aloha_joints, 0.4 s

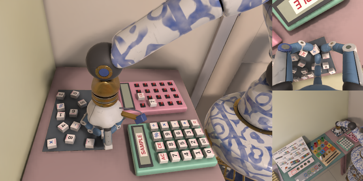R joints -17 38 -16 94 13 50 -41, 557 51 25, -1 0 -100, 79 61 -1, 23, tips 0 -21 133, 16 9 132, -17 10 133. Torso joints 516. Base. Camera 561 385 505, -16 -73 -67, -99 11 11
[-0.304, 0.668, -0.281, 1.635, 0.224, 0.878, -0.720, 0.16, 0.000, -0.021, 0.133, 0.016, 0.009, 0.132, -0.017, 0.010, 0.133, 0.516, 0.000, 0.000, 0.000]

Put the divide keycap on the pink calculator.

[-0.282, 0.548, -0.340, 1.714, 0.218, 0.926, -0.793, 0.14, 0.000, -0.019, 0.132, 0.016, 0.009, 0.132, -0.015, 0.008, 0.132, 0.516, 0.000, 0.000, 0.000]
